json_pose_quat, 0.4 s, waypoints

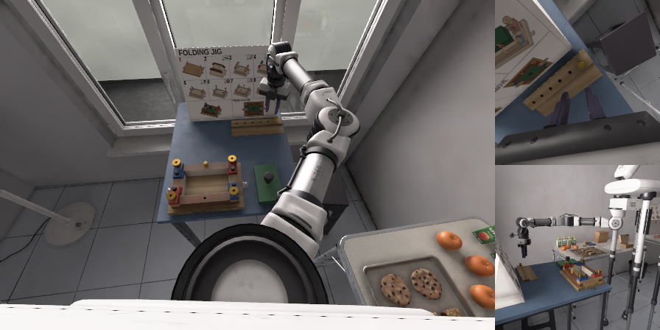R 902 -88 109, -1 1 -100, -35 -94 -1, 30. Base. Head 1 55. Camera 242 2 635, 58 1 -82, 2 -100 0
{"arm": {"position": [0.902, -0.088, 0.109], "rotation": [0.003, -0.984, 0.176, 0.004], "gripper": 0.030}, "base": [0.000, 0.000, 0.000], "head": [0.022, 0.958]}

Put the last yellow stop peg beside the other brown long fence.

{"arm": {"position": [0.935, -0.118, 0.095], "rotation": [-0.001, -0.979, 0.204, 0.001]}}
